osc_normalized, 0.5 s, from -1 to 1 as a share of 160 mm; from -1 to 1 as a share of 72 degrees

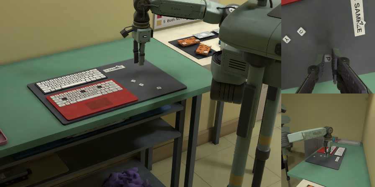R 666 -138 69, 0 0 -100, 79 -61 1, 14. Base. Camera -258 1358 877, 46 -75 -48, -84 -54 3

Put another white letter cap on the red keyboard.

[0.185, 0.745, 0.001, 0.000, 0.001, 0.107, 0.84, 0.000, 0.000, 0.000]
